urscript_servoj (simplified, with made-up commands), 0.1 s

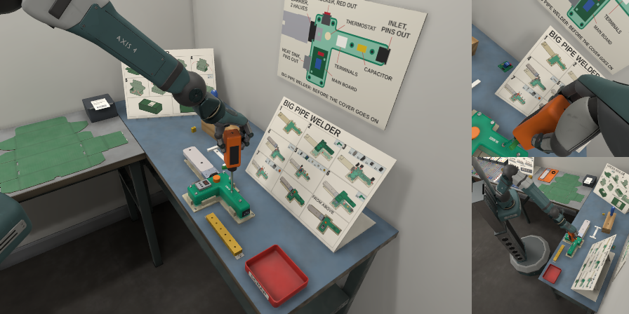R joints 47 33 102 5 2, 491 -434 1034, 4 -1 -100, 67 -74 3, 36, tips 15 20 124, 21 74 125, 3 70 125. Torso joints 720. Base. Camera -181 -584 1520, 78 16 -61, 21 -98 1
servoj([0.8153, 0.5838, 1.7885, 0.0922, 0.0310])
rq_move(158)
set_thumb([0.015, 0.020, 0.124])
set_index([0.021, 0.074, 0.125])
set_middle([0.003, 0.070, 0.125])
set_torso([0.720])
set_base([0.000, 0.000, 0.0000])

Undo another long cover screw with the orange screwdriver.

servoj([0.8156, 0.5912, 1.7858, 0.0931, 0.0301])
rq_move(198)
set_thumb([0.018, 0.055, 0.112])
set_index([0.021, 0.053, 0.119])
set_middle([0.004, 0.055, 0.120])
